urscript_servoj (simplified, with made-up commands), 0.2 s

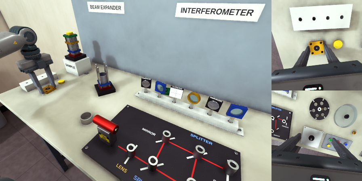R joints 6 133 21 117 140 -90 34, 365 -372 240, 0 0 -100, 0 -100 0, 128. L joints 130 82 -119 85 -86 100 -92, 480 686 15, 0 0 -100, 100 -5 0, 56. Torso joints 514. Base. Head 23 35. Camera 134 36 397, 76 32 -57, 39 -92 0
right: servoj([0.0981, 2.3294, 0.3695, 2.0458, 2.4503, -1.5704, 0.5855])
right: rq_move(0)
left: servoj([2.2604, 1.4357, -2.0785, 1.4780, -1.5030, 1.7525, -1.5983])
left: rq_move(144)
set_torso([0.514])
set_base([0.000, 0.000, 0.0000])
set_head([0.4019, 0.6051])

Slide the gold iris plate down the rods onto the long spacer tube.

right: servoj([0.0990, 2.3293, 0.3696, 2.0443, 2.4510, -1.5722, 0.5847])
left: servoj([2.3615, 1.4036, -2.1237, 1.4463, -1.4804, 1.8117, -1.6465])
left: rq_move(158)
set_base([0.000, 0.000, -0.0002])
